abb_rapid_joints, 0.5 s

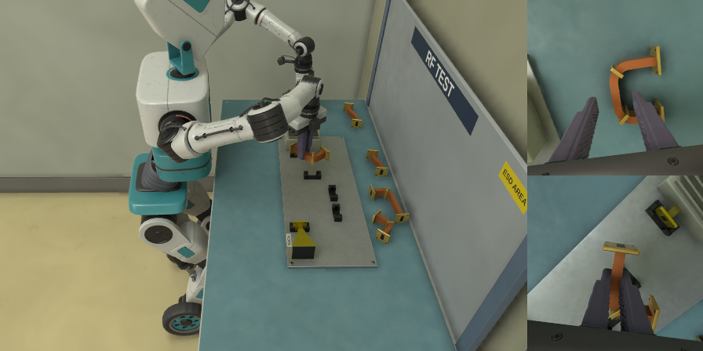R joints 124 30 -117 100 -62 77 -62, 446 -131 111, 0 1 -100, 84 54 0, 12. L joints -56 146 49 91 -61 71 -148, 503 220 68, 0 0 -100, 19 98 1, 48. Torso joints 303. Base. Camera 159 -1224 1019, 10 74 -67, 99 -13 1
T_ROB_R: MoveAbsJ [124.1,29.7,-117.4,100.3,-61.8,77.2,-62.3], vmax, fine, tool0;
T_ROB_R: g_MoveTo 12.0;
T_ROB_L: MoveAbsJ [-56.1,146.4,48.7,91.3,-61.4,71.0,-148.4], vmax, fine, tool0;
T_ROB_L: g_MoveTo 48.1;
Set_torso [303.3];
Set_base [0.0,0.0,0.0];

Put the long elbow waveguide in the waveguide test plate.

T_ROB_R: MoveAbsJ [125.9,32.9,-124.1,97.4,-61.3,75.3,-40.1], vmax, fine, tool0;
T_ROB_R: g_MoveTo 0.2;
T_ROB_L: MoveAbsJ [-56.0,146.3,48.7,91.4,-61.4,70.9,-148.4], vmax, fine, tool0;
Set_base [-0.3,0.0,0.0];
